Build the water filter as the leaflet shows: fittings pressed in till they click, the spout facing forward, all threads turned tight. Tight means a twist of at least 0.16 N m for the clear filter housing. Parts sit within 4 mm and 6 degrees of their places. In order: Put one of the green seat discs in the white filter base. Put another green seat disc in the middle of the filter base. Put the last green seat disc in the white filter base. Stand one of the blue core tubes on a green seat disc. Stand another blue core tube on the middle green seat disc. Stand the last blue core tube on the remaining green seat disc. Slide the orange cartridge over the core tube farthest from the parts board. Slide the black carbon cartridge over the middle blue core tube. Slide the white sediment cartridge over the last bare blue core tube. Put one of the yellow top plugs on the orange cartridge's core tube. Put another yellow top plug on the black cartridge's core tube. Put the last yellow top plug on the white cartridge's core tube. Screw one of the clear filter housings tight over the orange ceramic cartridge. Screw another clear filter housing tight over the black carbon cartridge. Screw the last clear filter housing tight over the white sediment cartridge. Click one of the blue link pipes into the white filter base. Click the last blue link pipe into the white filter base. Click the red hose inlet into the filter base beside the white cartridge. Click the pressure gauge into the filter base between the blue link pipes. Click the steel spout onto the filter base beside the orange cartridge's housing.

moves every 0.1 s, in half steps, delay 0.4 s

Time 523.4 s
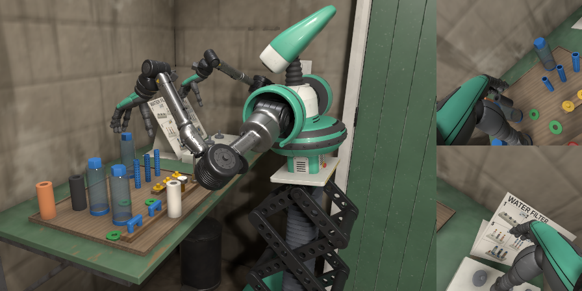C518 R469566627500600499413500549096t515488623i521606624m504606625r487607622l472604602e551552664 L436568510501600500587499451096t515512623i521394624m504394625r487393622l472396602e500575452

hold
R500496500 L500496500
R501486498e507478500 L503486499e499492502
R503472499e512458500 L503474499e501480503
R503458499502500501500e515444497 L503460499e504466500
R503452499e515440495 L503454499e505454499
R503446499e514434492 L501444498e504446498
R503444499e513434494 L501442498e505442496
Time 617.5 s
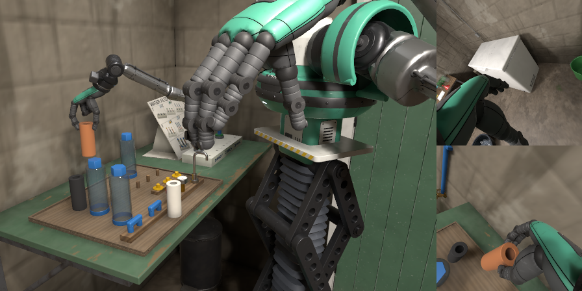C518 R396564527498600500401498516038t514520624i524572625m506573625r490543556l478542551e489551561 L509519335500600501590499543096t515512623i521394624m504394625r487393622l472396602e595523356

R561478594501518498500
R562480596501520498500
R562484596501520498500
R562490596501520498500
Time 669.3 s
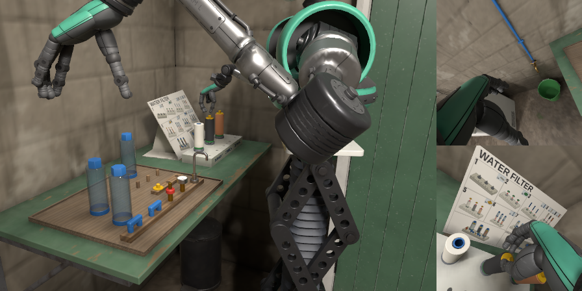C518 R485576646498600501415498553023t514528624i524566625m506566625r490542559l478541554e576555592 L450519388501600500600499492096t515512623i521394624m504394625r487393622l472396602e535523363

R463522397500496500500r500500502
R465528398498496499500
R467532397497496501500l501500501
R466536399499496502500
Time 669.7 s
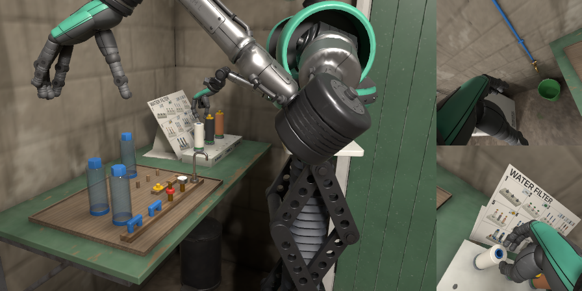C518 R478580624498600501414498550027t515526624i524568625m506568625r490541564l478540557e577559587 L450519388501600500600499492096t515512623i521394624m504394625r487393622l472396602e535523363

R466536399500496500500
R465536401500494500500l500499501
R465534401
R466532399500496500500
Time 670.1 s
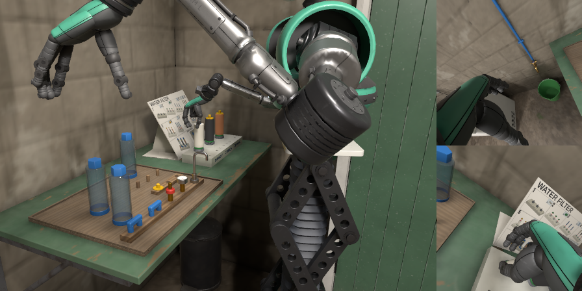C518 R472586605498600500413498549027t515526624i524568625m506568625r490541566l479540559e576562584 L450519388501600500600499492096t515512623i521394624m504394625r487393622l472396602e535523363

R465530398500496500500e467520469
R466530396498496499500
R466530396498496499500
R465528398499494502500
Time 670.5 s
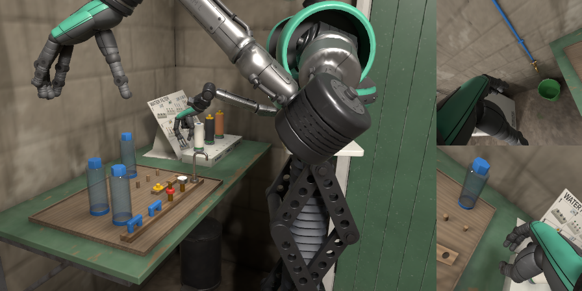C518 R464594582499600501411498546027t515526624i524568625m506568625r490541566l478539560e569568576 L450519388501600500600499492096t515512623i521394624m504394625r487393622l472396602e535523363

R466528399
R466530399500496500500
R468532400500496500500
R469540410500496500500
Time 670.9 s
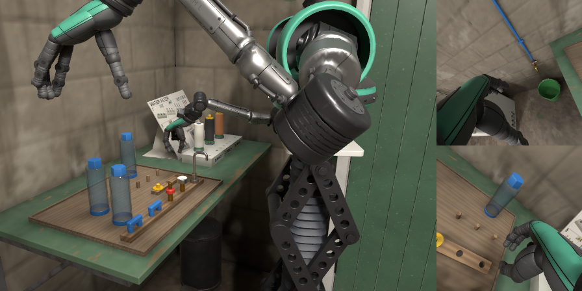C518 R457601562499600500410499544027t515526624i524568625m506568625r490541566l478539560e561572567 L450519388501600500600499492096t515512623i521394624m504394625r487393622l472396602e535523363

R475544425499496502500e470502476
R482540448e474496501
R491532472e484496504
R497518489
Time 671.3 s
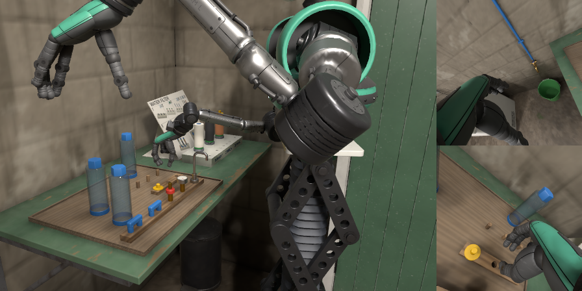C518 R450608542499600500409499542027t515526624i524568625m506568625r490541566l478539560e553575556 L450519388501600500600499492096t515512623i521394624m504394625r487393622l472396602e535523363

R499506497
hold
hold
R500514500
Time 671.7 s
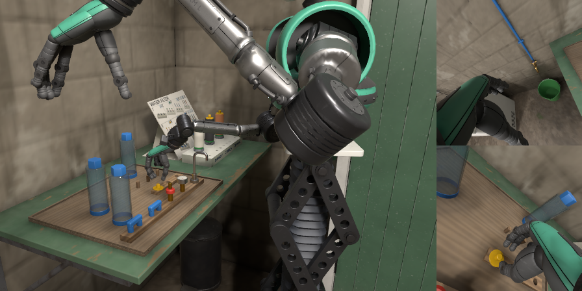C518 R447615534499600500409499541027t515526624i524568625m506568625r490541566l478539560e550574556 L450519388501600500600499492096t515512623i521394624m504394625r487393622l472396602e535523363

R502530501t500502500i500498500m500498500
R502532501t500504500i500496500m500496500
R502524501m500496500
R500514500t500503500i500496500m500495500
Rt500503500i500496500m500495500
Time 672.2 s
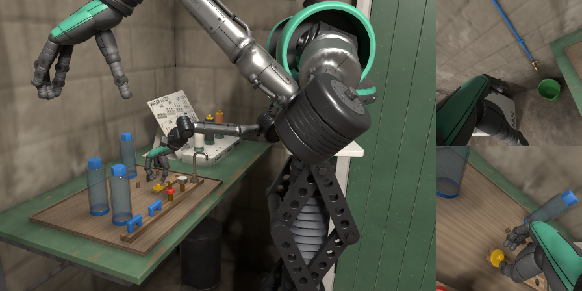C518 R447617534499600500409499541027t515526624i524568625m506568625r490541566l478539560e550574556 L450519388501600500600499492096t515512623i521394624m504394625r487393622l472396602e535523363

Rt500503500i500496500m500495500
Rt500503500i500496500m500495500
Rt500503500i500496500m500495500
Rt500503500i500496500m500495500
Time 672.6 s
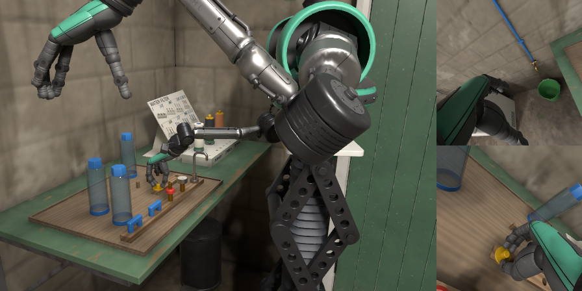C518 R448622534499600500409499541018t515530624i524563625m506562625r490541566l478539560e550574555 L450519388501600500600499492096t515512623i521394624m504394625r487393622l472396602e535523363

Rt500504500i500495500m500495500
Rt500499500i500497500m501500500
Rt500504499i499499499m500498499
Rt500508497i499497498m500497497r500500498l501501498
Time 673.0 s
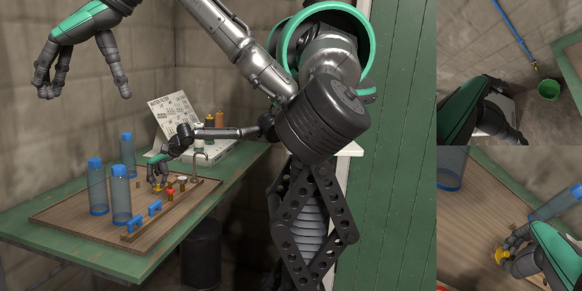C518 R447622534499600500409499541009t515533624i524558625m506556625r490541566l478539560e550574555 L450519388501600500600499492096t515512623i521394624m504394625r487393622l472396602e535523363

Rt501512496i499496498m499495497r500500497
Rl501501497
R500490500t501510497i499494498m500495498r500500497l501500497
R500476500t500507498i499495498m500496499r500500497
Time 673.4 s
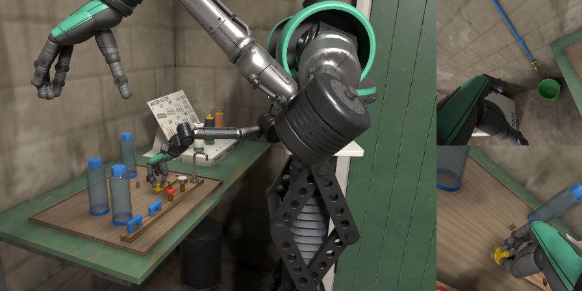C518 R447622534498600500409499541008t516533624i524557626m507555626r490541566l478539560e550574555 L450519388501600500600499492096t515512623i521394624m504394625r487393622l472396602e535523363

R503460511t500505499m500498500l500500498
R510446531i499496499m500498499r500500497l500500498
R518440557499502497500t501506498l500500498
R524444577499504497500t501507498r500501497l500501498
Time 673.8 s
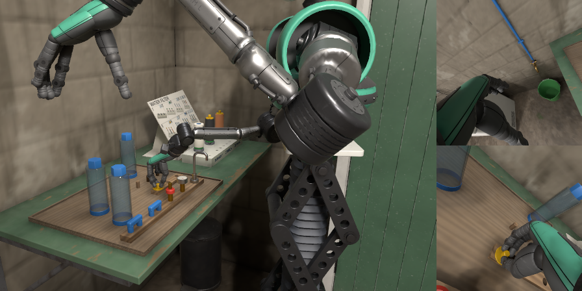C518 R447620534498600500409499541005t516535624i524557625m506554625r490541562l479540556e550574555 L450519388501600500600499492096t515512623i521394624m504394625r487393622l472396602e535523363

R528450591500506500500t501508497i499495498m500497498l500501498
R529456596500506500500t501509497m500496498r500501498e533484559
R531458597500504500500t501510497i499494498r500501498l500501498
R528460598500504500500
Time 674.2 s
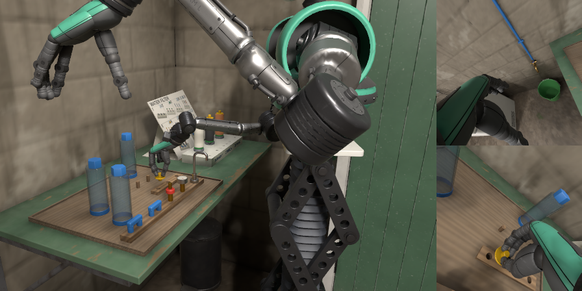C518 R450609542499600500409499541006t515535624i524557625m506554625r490540559l479540554e554573562 L450519388501600500600499492096t515512623i521394624m504394625r487393622l472396602e535523363

R531462597501506498500r499501499
R530462599501506498500i498494498r499501499
R530462599500504500500
R530460599500504500500
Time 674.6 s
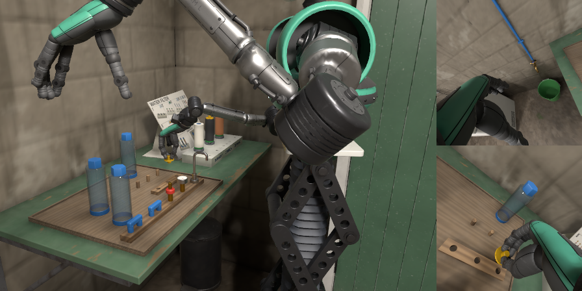C518 R457600561498600500410499544005t516535624i524557625m506554625r490542557l478541551e561570573 L450519388501600500600499492096t515512623i521394624m504394625r487393622l472396602e535523363

R531460597500506500500
R531460597501506498500
R529462596501506498500
R528462598
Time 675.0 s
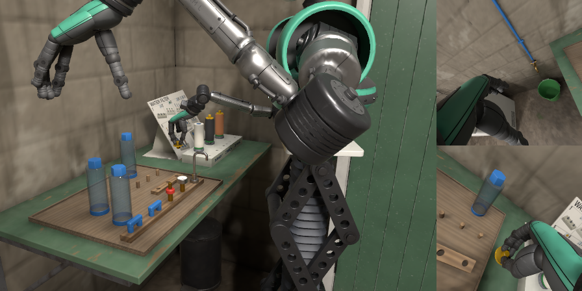C518 R463592581498600500412499547005t516535624i524557625m506554625r490543556l478542551e568565582 L450519388501600500600499492096t515512623i521394624m504394625r487393622l472396602e535523363

R530462599502504501500
R532462600502506501500
R530470594500506500500
R527482588501506498500
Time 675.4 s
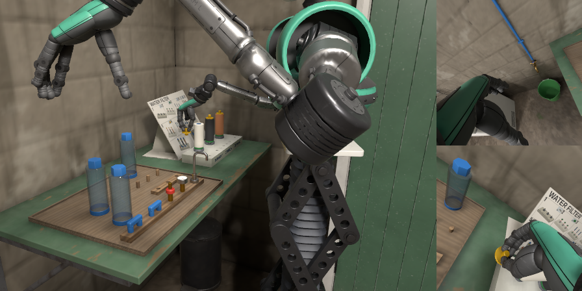C518 R469584601499600500413499550005t516535624i524557625m506554625r490543556l478542551e573560587 L450519388501600500600499492096t515512623i521394624m504394625r487393622l472396602e535523363

R523496571
R516508551
R509514528500502500500
hold
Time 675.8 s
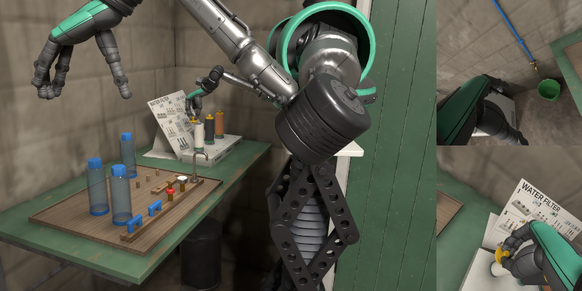C518 R475576621498600500415499553005t516535624i524557625m506554625r490543556l478542551e575556591 L450519388501600500600499492096t515512623i521394624m504394625r487393622l472396602e535523363

R502502501
hold
hold
hold
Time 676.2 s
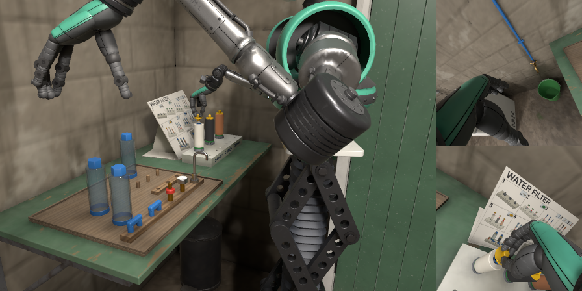C518 R477578630499600500416499554005t516535624i524557625m506554625r490543556l478542551e576556591 L450519388501600500600499492096t515512623i521394624m504394625r487393622l472396602e535523363

R500504500499500502500
R502506501497500505500
R502510501497500505500
R502514501498500503500
R502518501
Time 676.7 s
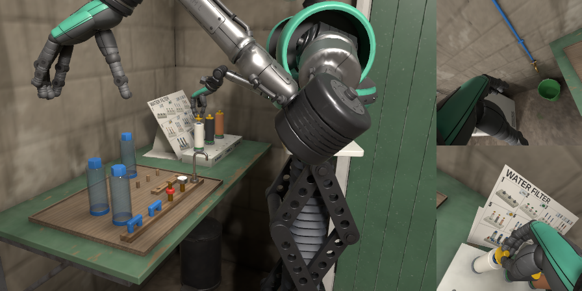C518 R478578630498600500416498554005t516535624i524557625m506554625r490543556l478542551e576556591 L450519388501600500600499492096t515512623i521394624m504394625r487393622l472396602e535523363

R502518501499500502500
R500518500
R500516500
R500510500
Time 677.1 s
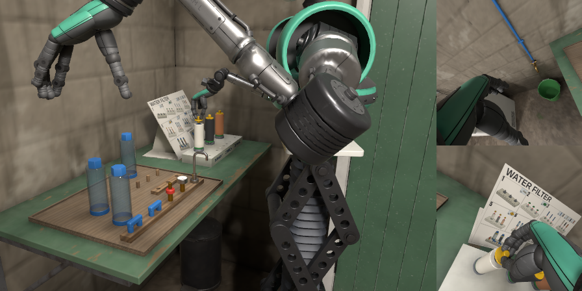C518 R478581630496600499416497554005t516535624i524557625m506554625r490543556l478542551e577557589 L450519388501600500600499492096t515512623i521394624m504394625r487393622l472396602e535523363

hold
hold
R500500500t501505499i499497499m500498500
R499498502t500499500i500499500m500499500
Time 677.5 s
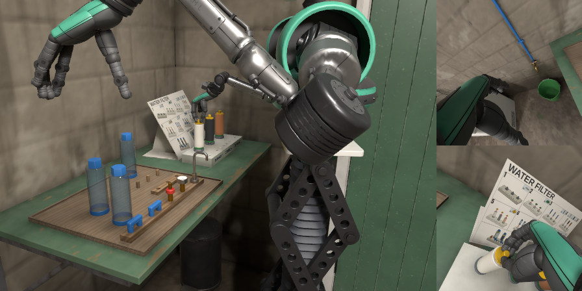C518 R478584631495600498416497554005t516535624i524557625m506554625r490543556l478542551e578558588 L450519388501600500600499492096t515512623i521394624m504394625r487393622l472396602e535523363

Ri500501500m500501500
R500496500t500499500i500502500m500502500
R500480500t500499500i500503500m500503500
R496462495t500501500i500499500m500500499
R474450478500504500500t500495500i500505500m500506500r500500501l500500501
R452450456501506498500t500489500i500511500m500513500r500500503l500499504e461486523
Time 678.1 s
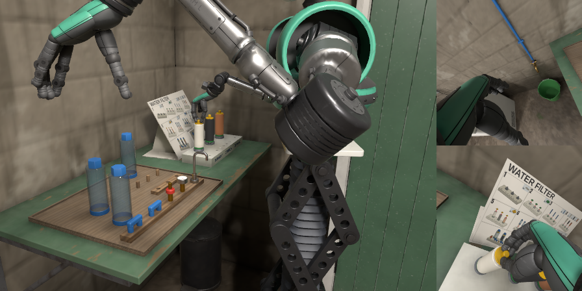C518 R478584631495600498416497554008t516533624i524558626m506555625r490543556l478542551e577558588 L450519388501600500600499492096t515512623i521394624m504394625r487393622l472396602e535523363

R431464436501508498500t500483500i500517500m500519501r501497505l501497504e446488521
R421482428501510498500t500483501i500517500m500519501r500498506l500499504e435492513
R417492424500512500500t500489500m500512500r500499503l500500502e425498505
R416496423500512500500t500495500m500506500r500500502l500500502e419502496
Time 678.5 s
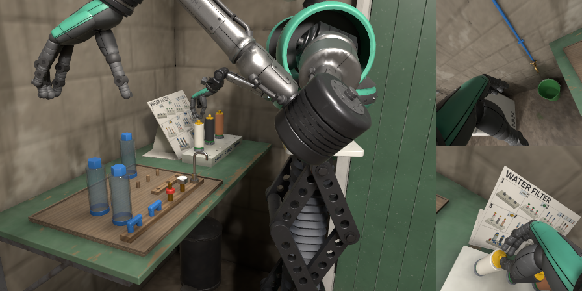C518 R475576628495600498417497556013t516531624i524561626m507559625r490542556l478542551e573556591 L450518388501600500600499492096t515512623i521394624m504394625r487393622l472396602e535523363

R418498422500510500500r500500502
R418498422500510500500l501500502
R418498422501510498500r500500502
R416498423501510498500r500500502l501500502
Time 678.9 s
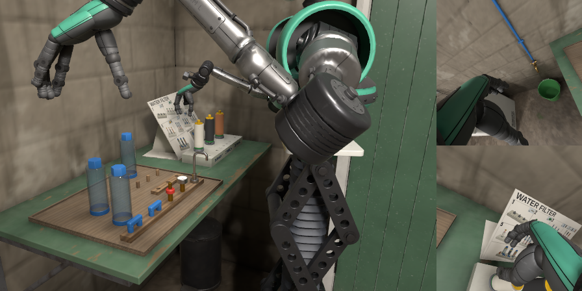C518 R459573613496600499422497562051t515514624i524580626m507579625r490540562l478540556e558555593 L450519388501600500600499492096t515512623i521394624m504394625r487393622l472396602e535523363

R416498423500512500500r500500502
R417498421500512500500
R418500422500510500500r500500501l500500501
R420502423500510500500
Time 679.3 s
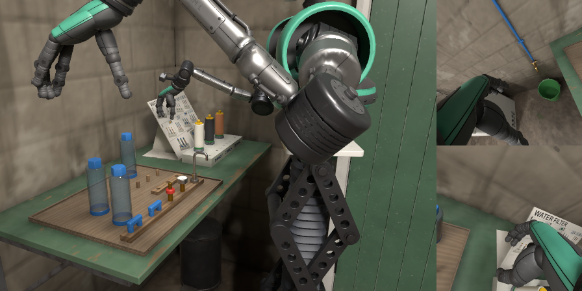C518 R442573598498600500427498569052t515513624i524580626m507580625r490540564l479540558e538556586 L450518388501600500600499492096t515512623i521394624m504394625r487393622l472396602e535523363

R428512430500510500500
R436522439502508501500
R454528457502506501500
R473526475500504500500
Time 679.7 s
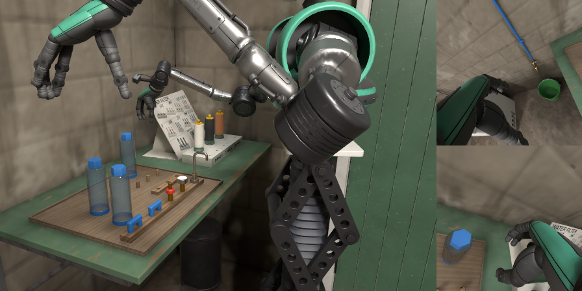C518 R427573585498600500433499574052t515513624i524580626m507580625r490540566l479539559e524554577 L450519388501600500600499492096t515512623i521394624m504394625r487393622l472396602e535523363

R489518491
hold
hold
hold
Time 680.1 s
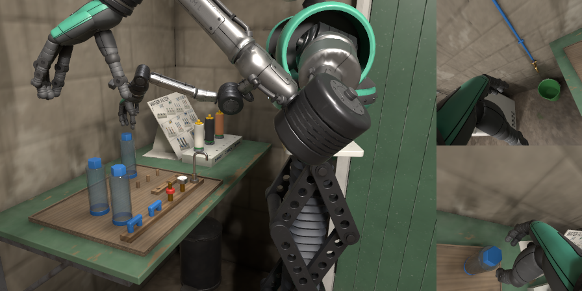C518 R413577572499600501438499579052t515513624i524580626m507580625r490540566l479539560e511549564 L449519388501600500600499492096t515512623i521394624m504394625r487393622l472396602e535523363

R502518501
R502534501t500503500i500497500m500497500
R502538501t500505500i500495500m500495500
R502528501i500495500m500495500
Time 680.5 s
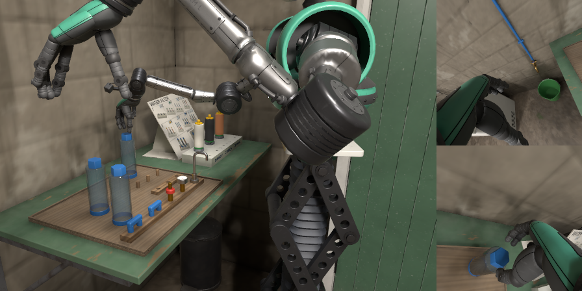C518 R412579571499600500439499579052t515513624i524580626m507580625r490540566l479539560e510549563 L450519388501600500600499492096t515512623i521394624m504394625r487393622l472396602e535523363

R502516501t499505500i500494500m500495500
Rt499504500i500494500m500495500
Rt500504500i500494500m500495500
Rt500504500i500494500m500495500
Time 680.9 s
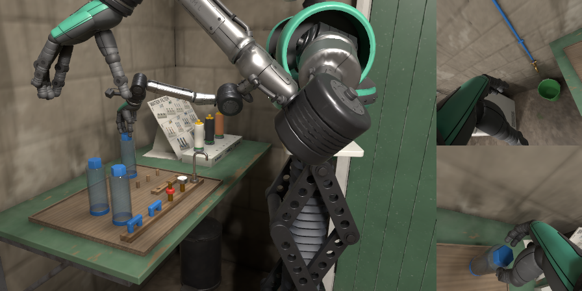C518 R412584571499600500439499579048t516515624i524578626m507578625r490540566l479539560e511551563 L450519388501600500600499492096t515512623i521394624m504394625r487393622l472396602e535523363

Rt500501500i500497500m500495500
Rt500504499i499497499m500498499
Rt501512497i499494498m500496498r500500498l500500498
Rt502521495i499491497m499493497r500500497
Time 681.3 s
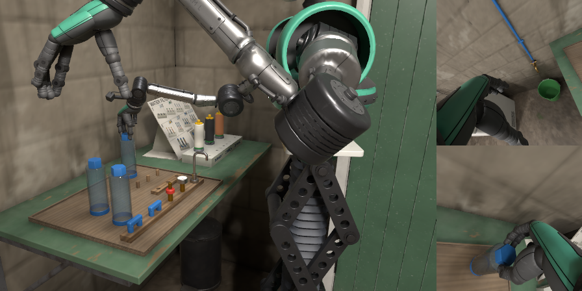C518 R412586572499600500439499579036t515520624i524570626m507571625r490540566l479539560e512551563 L450519388501600500600499492096t515512623i521394624m504394625r487393622l472396602e535523363

R500498500t502522495i499490498m499491497l501500497
R500488500t502522495i499489498m499490497r500500497
R502476501t502521495i499488497r500500497l501501498
R511462513500498500500l501500498
R522452529500496500500i498488497r500500497l500500498
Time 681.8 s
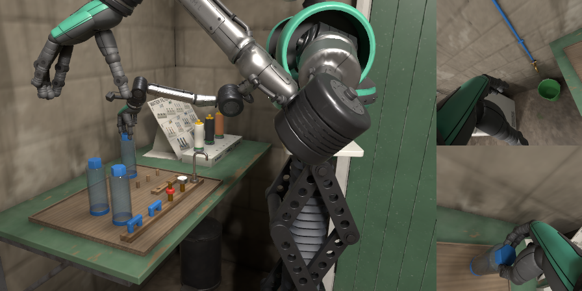C518 R412586572499600500439499579032t515522624i524569625m506569625r490540564l478539558e512551563 L450519388501600500600499492096t515512623i521394624m504394625r487393622l472396602e535523363

R539448553500492500500
R553450568500488500500r500501497l500500498
R562454580498488499500e554502571
R565458582498488499500r500501498l500501498
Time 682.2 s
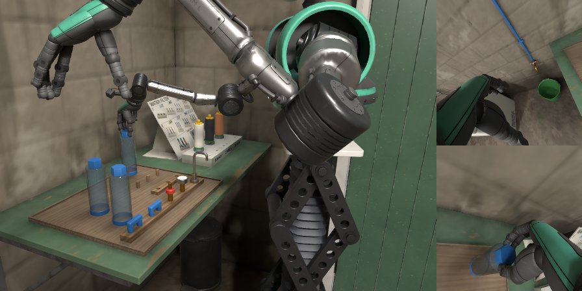C518 R413581573499600500438499578032t515522624i524569625m506569625r490540561l479540555e513551566 L449519388501600500600499492096t515512623i521394624m504394625r487393622l472396602e535523363

R564458584500486500500
R564458581501486498500
R562454580501486498500r499501499l500501499
R562452580500486500500
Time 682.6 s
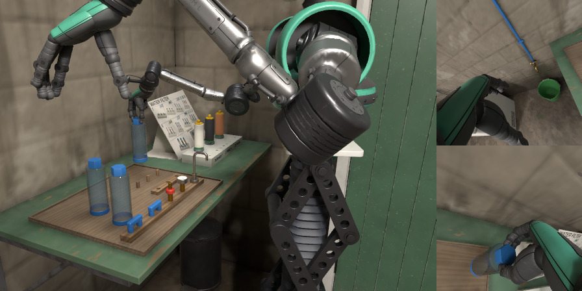C518 R424571587498600500432499573032t515522624i523569626m506569625r490541558l479540553e524552579 L450519388501600501600499492096t515512623i521394624m504394625r487393622l472396602e535523363

R562450580500488500500
R562450580500488500500t501521495r500502499
R563452579500488500500
R563454579498486499500
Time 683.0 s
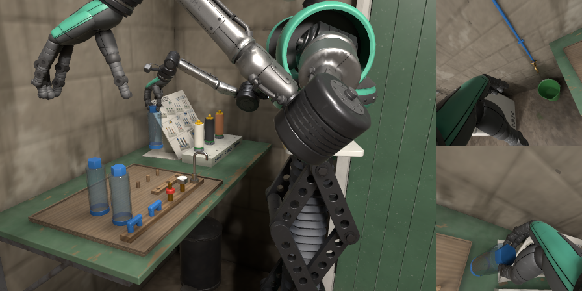C518 R438562603499600501424498565032t515522624i523569626m506569625r490542557l478541552e536550590 L450519388501600501600499492096t515512623i521394624m504394625r487393622l472396602e535523363

R562454580499486497500
R563456583501488498500
R564458584500488500500
R565462582500486500500
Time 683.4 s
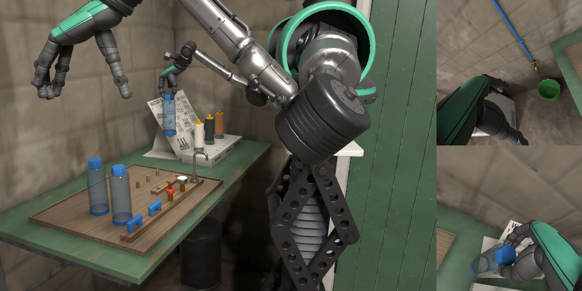C518 R451552619498600501418498558032t514522624i523569626m506569625r490543556l478542551e546546598 L450519388501600500600499492096t515512623i521394624m504394625r487393622l472396602e535523363

R565468582500486500500
R566472585501486498500
R566476585501486498500
R568478586500486500500
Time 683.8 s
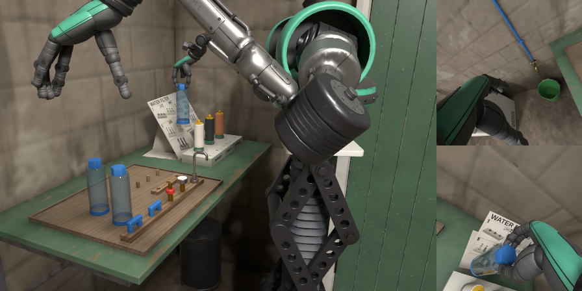C518 R464543636499600501413498549032t514522624i523569626m506569625r490543556l478542551e553542603 L450519388501600500600499492096t515512623i521394624m504394625r487393622l472396602e535523363

R568484586500488500500
R567486588501488498500
R567488588503486499500
R568490586502486501500
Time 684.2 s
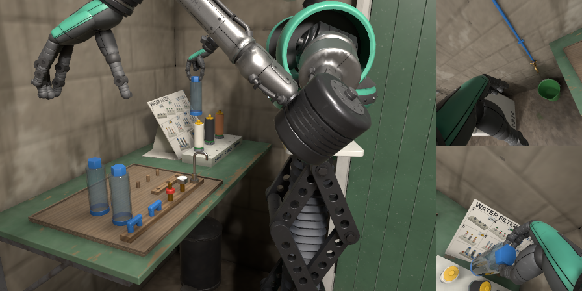C518 R475537651499600501409499541032t514522624i523569626m506569625r490543556l478542551e556539605 L450519388501600500600499492096t515512623i521394624m504394625r487393622l472396602e535523363

R562498580502488501500
R554504571501488498500
R540512551501492498500
R524516530501496498500
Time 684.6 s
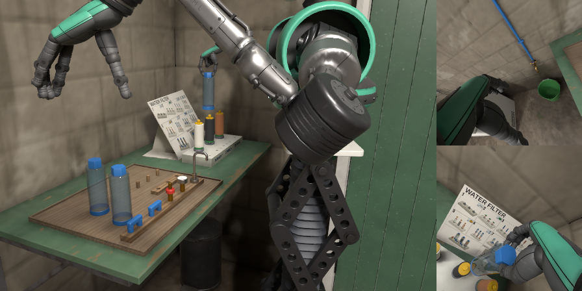C518 R489534669499600501405499532032t514522624i523569626m506569625r490543556l478542551e558531609 L450519388501600500600499492096t515512623i521394624m504394625r487393622l472396602e535523363

R509512512
hold
hold
hold
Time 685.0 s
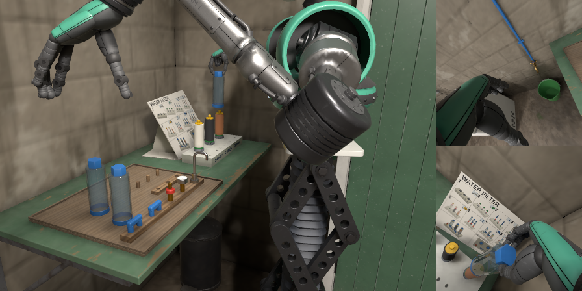C518 R502535685498600500403498524032t514522624i523569626m506569625r490543556l478542551e559520612 L450518388501600500600499492096t515512623i521394624m504394625r487393622l472396602e535523363

hold
hold
R500506500
R499514502498500499500
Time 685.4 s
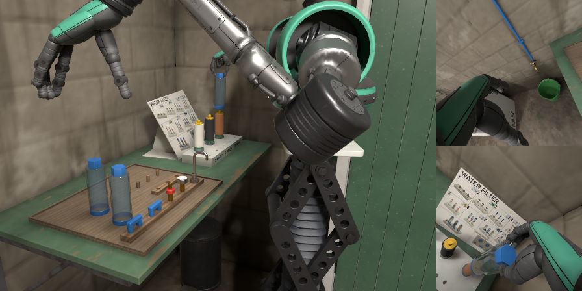C518 R502536686499600501403499523032t514522624i523569626m506569625r490543556l478542551e559520612 L450519388501600500600499492096t515512623i521394624m504394625r487393622l472396602e535523363

R497520501
R497520501
R500526500
R500534500
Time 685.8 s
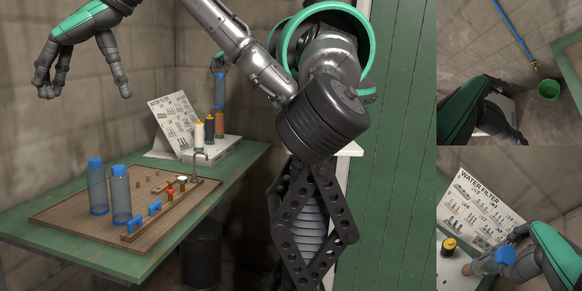C518 R502537686499600501403499523032t514522624i523569626m506569625r490543556l478542551e559520612 L450519388501600500600499492096t515512623i521394624m504394625r487393622l472396602e535523363

R500548500
R500558500
R500566500
R500570500
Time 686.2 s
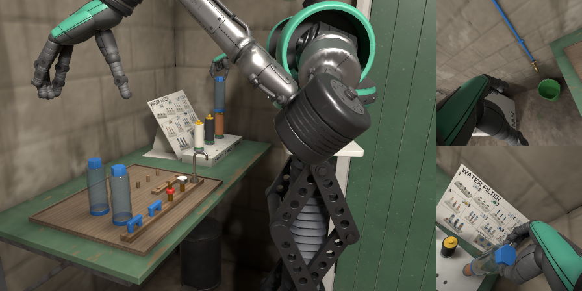C518 R502542686499600500403499523032t514522624i523569626m506569625r490543556l478542551e558523612 L450519388501600500600499492096t515512623i521394624m504394625r487393622l472396602e535523363

R500572500
R501572498
R501564498
R500552500
